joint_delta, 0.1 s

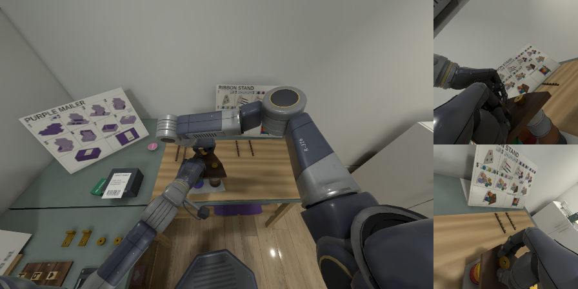R joints -3 96 -105 73 74 -104 134, 511 -17 163, 1 -1 -100, 50 -87 1, 16, tips 12 31 124, 25 60 125, 6 64 126, -11 43 56, -22 42 51. L joints 78 21 -120 124 -11 -44 29, 429 -7 154, 51 -30 -81, -70 40 -59, 0, tips 21 -44 80, 17 -50 125, 6 -44 75, -10 -40 66, -23 -38 59. Torso joints 579. Base. Camera 110 -10 640, 67 -10 -73, -15 -99 0

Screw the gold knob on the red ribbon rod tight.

R500508488499515507501504t501498500i500503500m500503500r500500500l500500500 L498499500484501500499500t500500500i500503499m500500500r500500500l500500500 B500500500
